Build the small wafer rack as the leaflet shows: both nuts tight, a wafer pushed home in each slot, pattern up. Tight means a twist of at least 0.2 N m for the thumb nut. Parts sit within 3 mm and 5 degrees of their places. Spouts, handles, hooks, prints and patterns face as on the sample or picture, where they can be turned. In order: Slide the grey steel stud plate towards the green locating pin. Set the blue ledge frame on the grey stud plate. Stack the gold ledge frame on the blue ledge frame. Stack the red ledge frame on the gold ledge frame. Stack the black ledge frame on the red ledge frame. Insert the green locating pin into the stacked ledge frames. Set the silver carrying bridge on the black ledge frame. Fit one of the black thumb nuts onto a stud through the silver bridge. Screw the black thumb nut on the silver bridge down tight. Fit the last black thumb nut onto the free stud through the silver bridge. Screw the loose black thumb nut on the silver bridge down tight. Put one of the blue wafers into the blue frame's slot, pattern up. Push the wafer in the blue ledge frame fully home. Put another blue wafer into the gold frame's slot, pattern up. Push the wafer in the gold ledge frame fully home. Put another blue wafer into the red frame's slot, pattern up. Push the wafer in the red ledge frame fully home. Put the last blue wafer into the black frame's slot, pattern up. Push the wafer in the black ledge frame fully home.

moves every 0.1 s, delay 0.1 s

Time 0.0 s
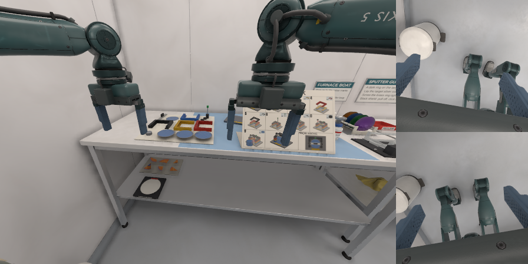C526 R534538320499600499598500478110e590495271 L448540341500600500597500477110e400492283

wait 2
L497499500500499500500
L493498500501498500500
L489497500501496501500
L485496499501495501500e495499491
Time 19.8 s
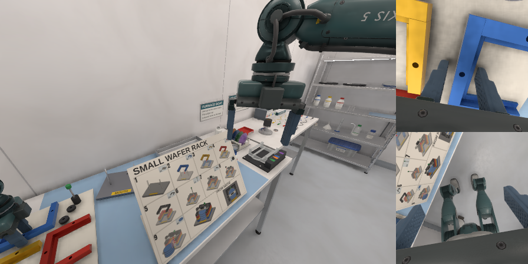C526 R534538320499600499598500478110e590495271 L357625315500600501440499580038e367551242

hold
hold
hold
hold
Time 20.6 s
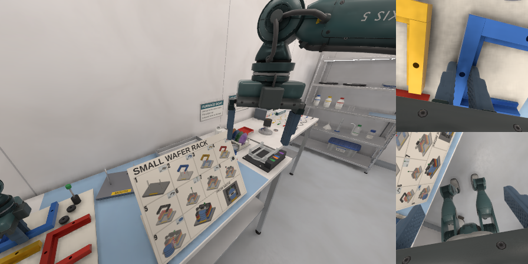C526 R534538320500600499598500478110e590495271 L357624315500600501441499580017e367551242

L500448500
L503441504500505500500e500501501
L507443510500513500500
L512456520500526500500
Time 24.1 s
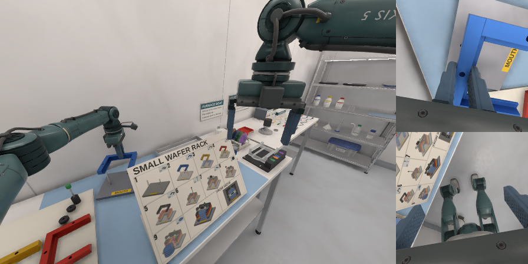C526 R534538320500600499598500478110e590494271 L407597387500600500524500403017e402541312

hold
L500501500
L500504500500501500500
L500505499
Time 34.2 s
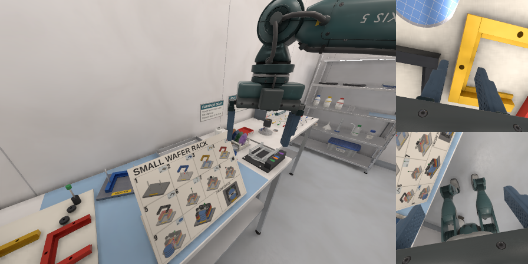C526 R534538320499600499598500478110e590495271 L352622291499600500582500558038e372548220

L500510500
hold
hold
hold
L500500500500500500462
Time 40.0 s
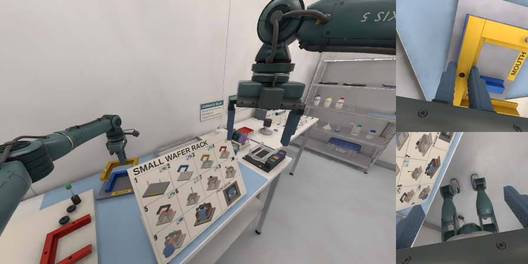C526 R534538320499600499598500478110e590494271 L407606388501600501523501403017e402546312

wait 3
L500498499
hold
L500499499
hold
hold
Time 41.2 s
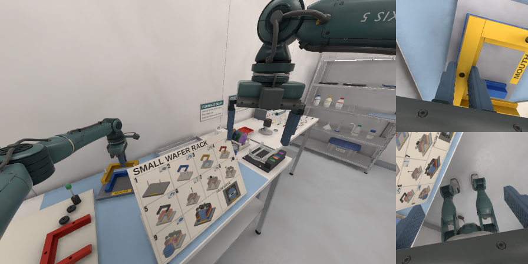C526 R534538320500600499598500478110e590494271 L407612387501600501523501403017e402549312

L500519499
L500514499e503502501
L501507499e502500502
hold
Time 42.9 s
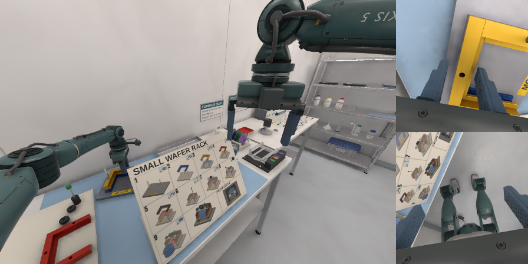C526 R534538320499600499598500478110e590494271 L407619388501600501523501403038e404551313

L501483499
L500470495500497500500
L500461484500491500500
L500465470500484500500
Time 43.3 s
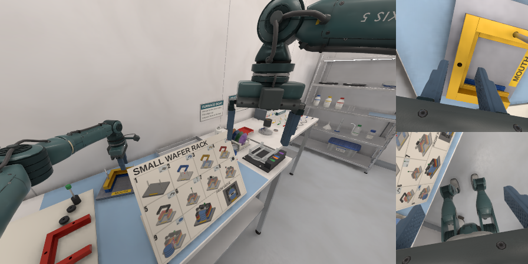C526 R534538320499600499598500478110e590494271 L407607384501600501529501404038e398546310

L499483455500477500500
L499499445500472500500
L499506440499468499500
L499507438499466499500
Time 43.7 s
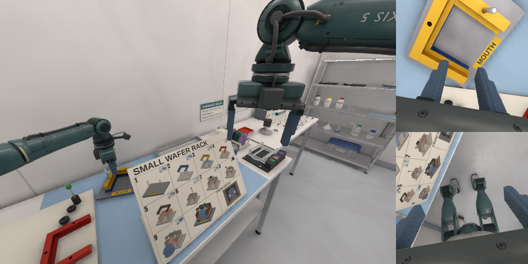C526 R534538320499600499598500478110e590494271 L407603366500600502559502419038e385545297

L497508437499465499500
L493508437499463499500
L488509438499460499500
L484509439499458500500e485500441
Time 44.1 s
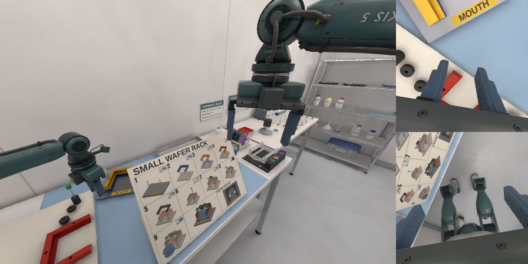C526 R534538320499600499598500478110e590494271 L404607336500600502595500468038e370545268

Re499501499 L479509441499456500500e490502439
L474509444499454499500e495501437
Re500498500 L471509448499455499500e501500439
L473511455499460500500e506500448
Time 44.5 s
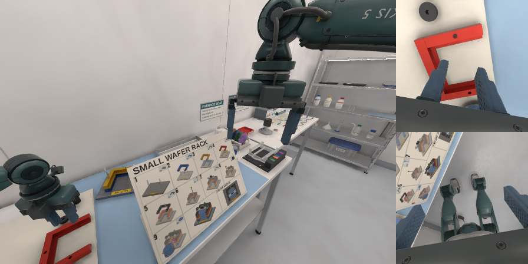C526 R534538320499600499598500478110e590494271 L393610312500600501594500533038e367545242

L481514470499472500500
L490516483499484500500
L495510493
hold
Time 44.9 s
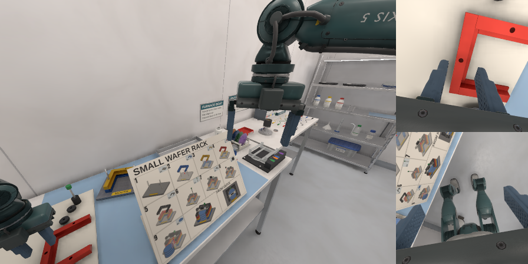C526 R534538320500600499598500478110e590494271 L387616303500600501581500559038e369545232

L500500500500500500500
hold
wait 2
L500502500
L500511500
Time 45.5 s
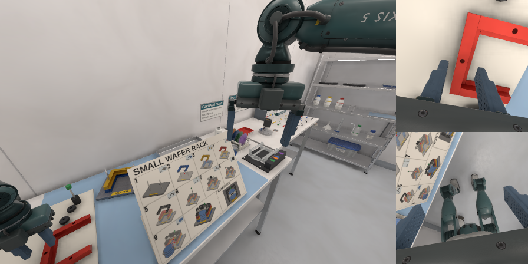C526 R534538320499600499598500478110e590494271 L387616303500600501581500559038e368545232

L499520501
L499522501
L500518501
L500510500
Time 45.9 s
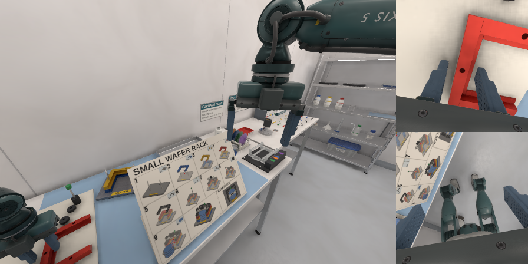C526 R534538320499600499598500478110e590494271 L387625303500600500581500559038e368545235

hold
hold
L500500500
L500500500500500499462
hold
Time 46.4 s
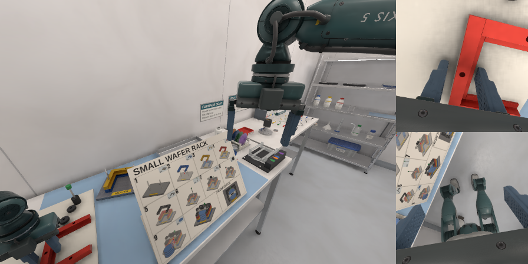C526 R534538320499600499598500478110e590494271 L387626303500600500581499559037e368545235

hold
hold
hold
hold
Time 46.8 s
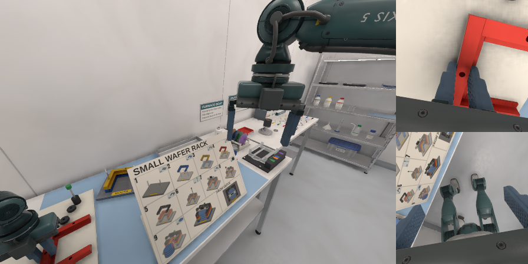C526 R534538320499600499598500478110e590494271 L387625303501600500581499559017e368545235

L500498500e501504498
L500488501
L501475503501502500500
L504467517501511500500
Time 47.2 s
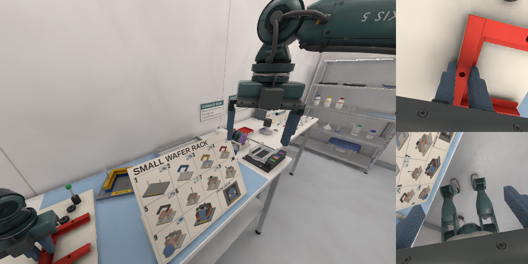C526 R534538320500600499598500478110e590494270 L387622303500600500581499559017e368545234

L508466533500522500500
L511472547500530500500
L512480553500535500500
L513483555501537500500
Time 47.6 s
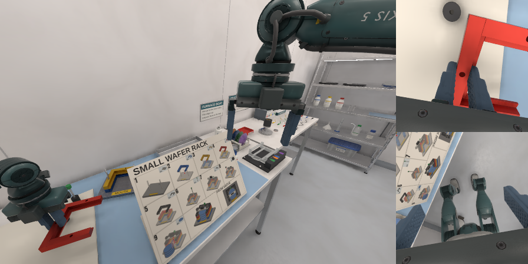C526 R534538320500600499598500478110e590494270 L391608322500600500598500520017e367545251

L513483556501537500500
L513482556501537500500
L513482556501537500500
Re500500500 L513483555501537500500e519495552
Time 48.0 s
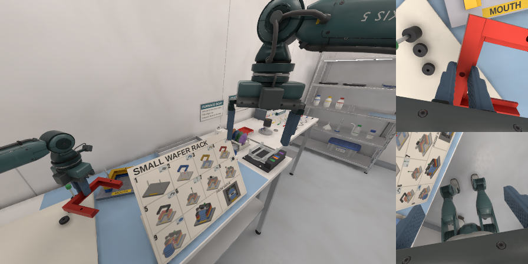C526 R534538320500600499598500478110e590494270 L397601346501600500594500465017e372545275

L513483555501537500500
L512481556501537501500
L513483555501537501500
L513484553501536500500
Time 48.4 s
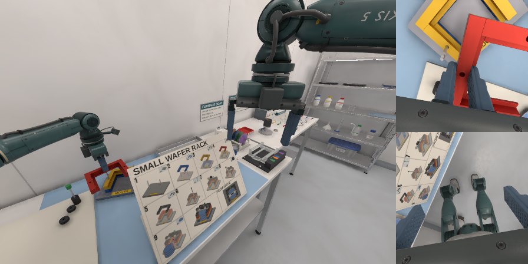C526 R534538320500600499598500478110e590494270 L403594370500600501560500420017e385542297

L511486549501533500500
L508494537501525501500
L505504525501517501500
L501514512500509500500
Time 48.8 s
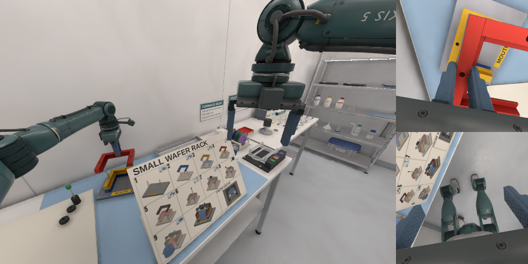C526 R534538320500600499598500478110e590494270 L407592387500600502525501403017e400541311

L499517504e506505504
L499511500e500501499
L500503499
hold
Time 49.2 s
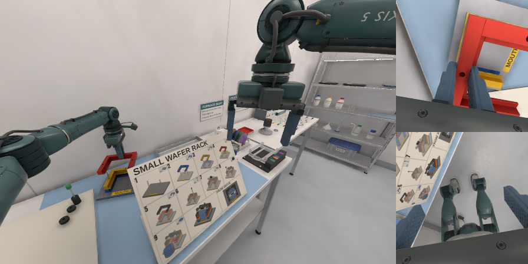C526 R534538320500600499598500478110e590494270 L407597387500600501523501403017e402542312

hold
hold
L500501500
L500503499
L501505499499500500500
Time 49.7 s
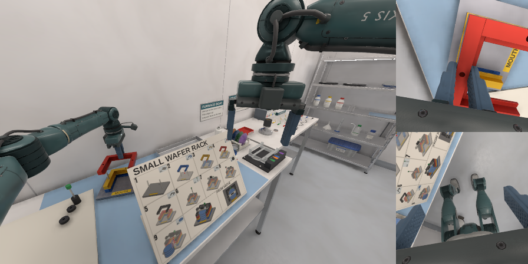C526 R534538320499600499598500478110e590494270 L407598388500600501523501403017e401543312

L500505499
L500504500
L500503500
L500504500
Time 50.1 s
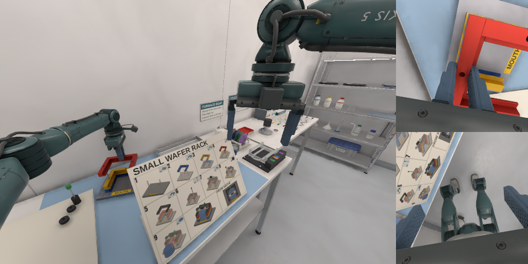C526 R534538320500600499598500478110e590494270 L407600388500600501523501403017e402544312

L500504500
L500504499
L500504499
L500504500
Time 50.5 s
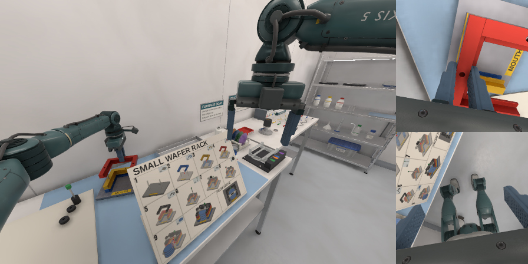C526 R534538320499600499598500478110e590494270 L407602387500600501523501403017e402545312

L501504500
L501504500
L500504499
L500504499
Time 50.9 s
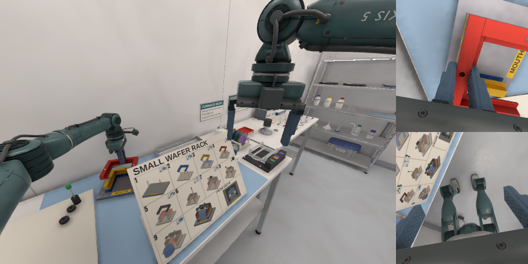C526 R534538320499600499598500478110e590494270 L407604388500600500523500403017e402545312

L500505500
L500499500
hold
hold
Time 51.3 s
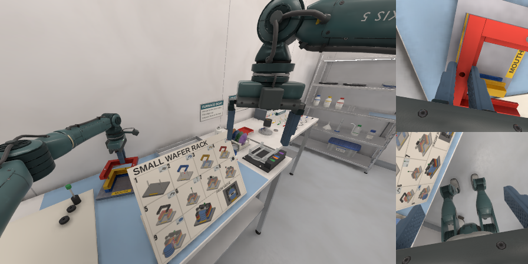C526 R534538320500600499598500478110e590494270 L407604387500600500523500403017e402546312

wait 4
L499498500
hold
L499497499501500500500
L500498499
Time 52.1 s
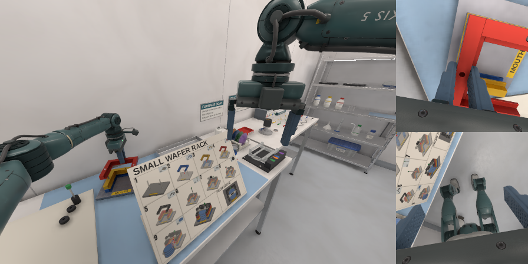C526 R534538320499600499598500478110e590494270 L407604388500600501523501403017e401545312

L501500500
L501502500
L500503500
L500504500
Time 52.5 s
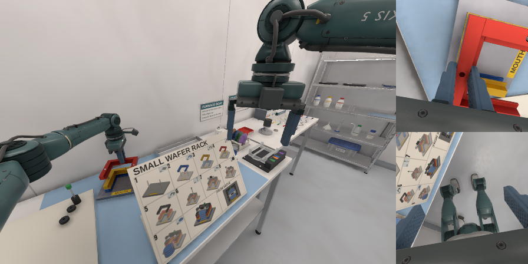C526 R534538320499600499598500478110e590494271 L407604387500600501523501403017e401546312

L500499500500500500500
hold
hold
hold
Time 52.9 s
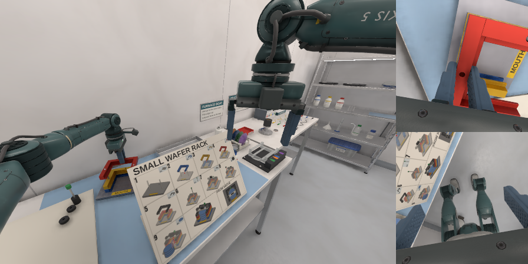C526 R534538320500600499598500478110e590494270 L407604387500600501523501403017e401546312

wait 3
L501498500
L501497500499500499500
hold
L501499499
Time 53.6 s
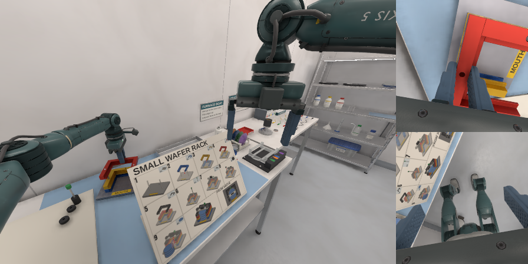C526 R534538320500600499598500478110e590494270 L407604388501600501523501403017e402546312

L500500499
L500502499
L500503500
L500503500
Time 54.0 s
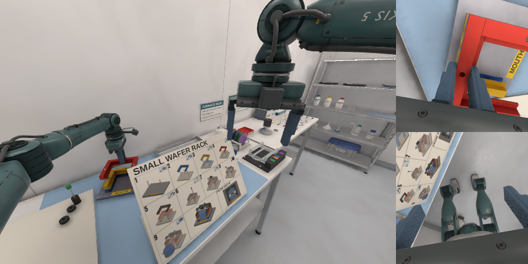C526 R534538320500600499598500478110e590494270 L407604387501600501523501403017e402546312

hold
hold
hold
L500506499
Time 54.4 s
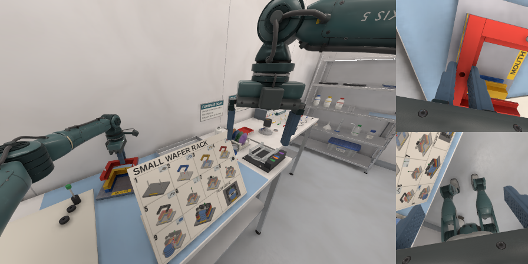C526 R534538320499600499598500478110e590494270 L407605388501600501523500403017e402546312

L500512499
L500515500
L501514500500500500500
L501511499
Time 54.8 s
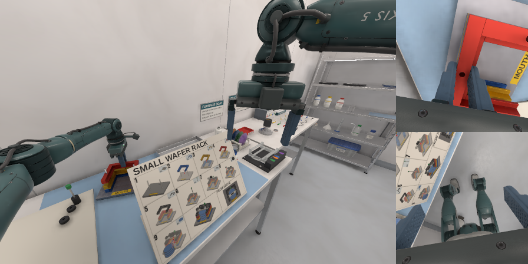C526 R534538320499600499598500478110e590494270 L407612387501600501523501403017e402549312

L500508499
hold
L500501500
hold
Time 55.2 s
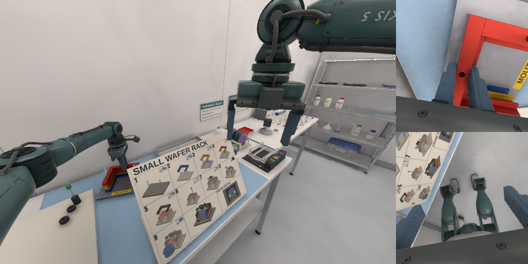C526 R534538320499600499598500478110e590494270 L407614387501600501523501403017e402550312

hold
L501501500500500500521
hold
hold
hold
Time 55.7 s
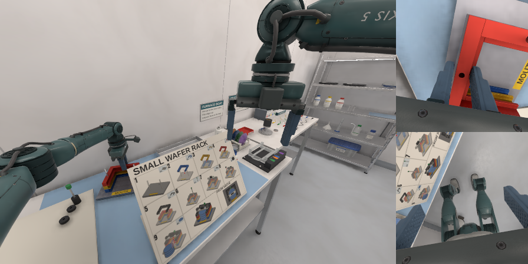C526 R534538320499600499598500478110e590494271 L407614387501600501523500403033e403550313

hold
hold
L499492500
L499478500
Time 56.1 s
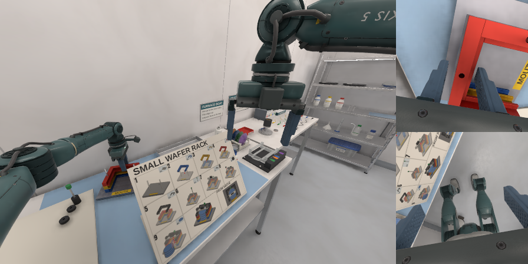C526 R534538320499600499598500478110e590494270 L407613387501600501523501403038e402550312

L496465493500499500500
L489459482500498501500
L478467468500497501500e464485469
L470485455500496500500e456492456
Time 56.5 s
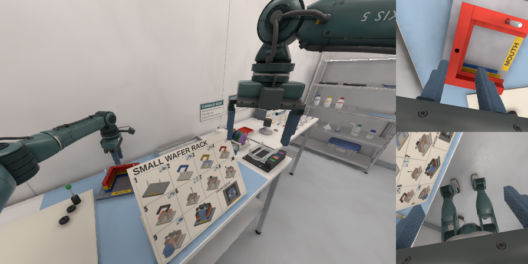C526 R534538320499600499598500478110e590494271 L402598380500600501526501403038e392544305

L465499447500494499500e456498449
L464503445499494499500
L465503445499494500500
L465502445499495500500
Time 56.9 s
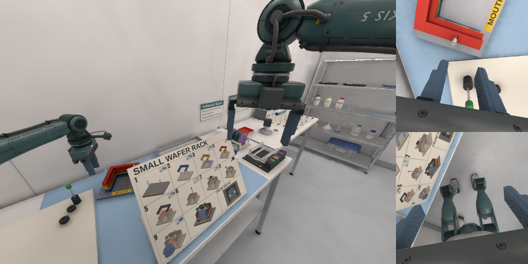C526 R534538320499600499598500478110e590494271 L387597357500600502534501406038e375544282

L464502445499495500500
L464503445499494500500
L465503446499494500500
L465502446499495500500
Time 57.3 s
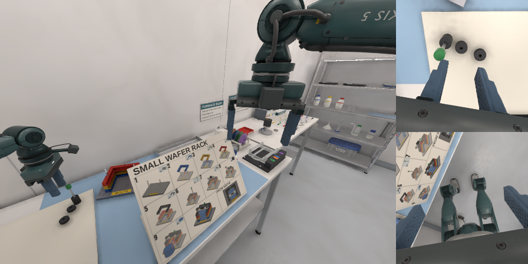C526 R534538320499600499598500478110e590494271 L373598336500600501541501409038e369545264

L465502445500495500500e499504447
L465502446500494500500e502505450
L465502446499494500500e505503454
L465502446499494500500e508502456
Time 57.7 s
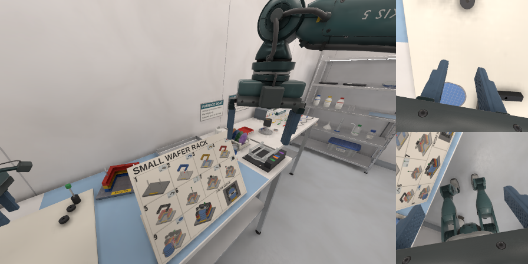C526 R534538320499600499598500478110e590494271 L355599310500600501549501413038e368546236

L465502445500494500500e510503459
L465502446500495500500e512501461
L466504447500495500500e512500467
L468507451499495500500e511503474
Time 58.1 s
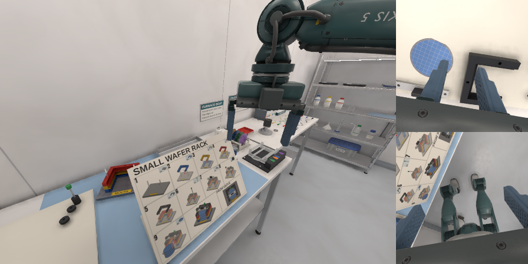C526 R534538320499600499598500478110e590494271 L342600289500600501555501417038e371547222

L475515462499496500500
L485525477
L493529490500499501500
L497529497
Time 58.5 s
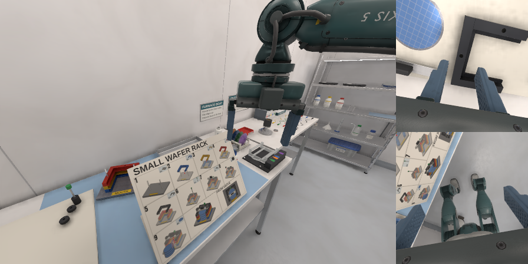C526 R534538320499600499598500478110e590494271 L333608275500600501559500419038e375549214

L500522500
L500510501
L500502500
hold
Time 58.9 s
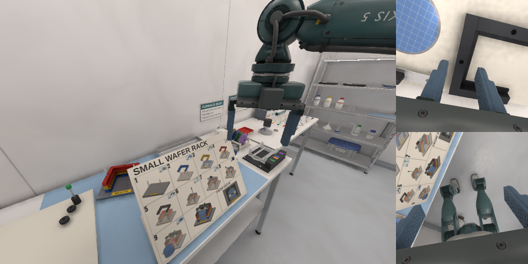C526 R534538320499600499598500478110e590494271 L332616275499600501560501420038e375551214

hold
L500510500
L499521500
L499523501
L500518501
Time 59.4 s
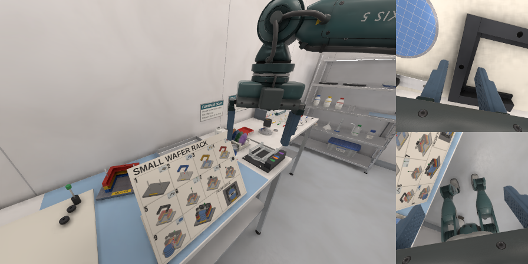C526 R534538320499600499598500478110e590494271 L332623275499600501560501420038e375553215

L501510500
hold
L500501500
hold
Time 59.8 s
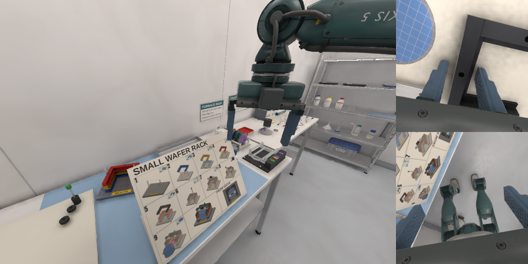C526 R534538320499600499598500478110e590494271 L332625275499600501560501420038e375553215

L500500500500500499462
hold
hold
hold
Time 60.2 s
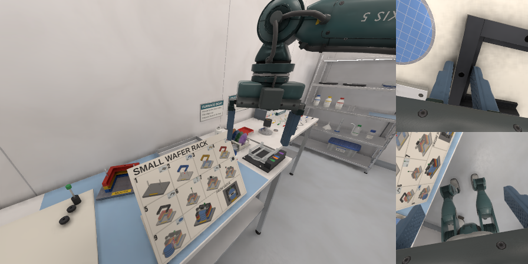C526 R534538320499600499598500478110e590494271 L332625275500600501560500420017e375553215

hold
hold
L500498500
L501487502e501500498
L504476508
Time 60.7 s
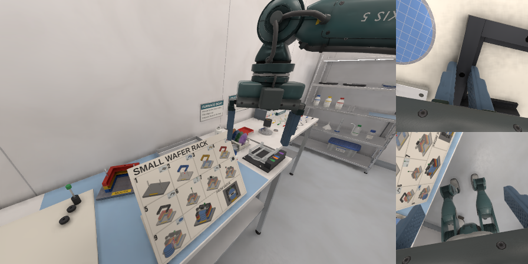C526 R534538320500600499598500478110e590494271 L332623275500600501560501420017e375553215

L516475524500502500500
L527479540499505500500
L531482548499506500500
L532484549500505500500e489498530
